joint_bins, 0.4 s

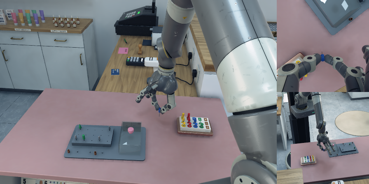R joints -6 42 -13 99 7 43 -61, 641 -26 124, 6 4 -100, 85 53 7, 5, tips 0 -16 176, 30 99 175, 0 12 178, -30 95 176. Torso joints 828. Base. Camera -74 253 697, 81 -21 -55, -24 -97 1

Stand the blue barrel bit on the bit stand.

162 132 129 120 128 134 106 0 128 128 128 128 128 128 128 128 128 128 128 128 128 128 128 128
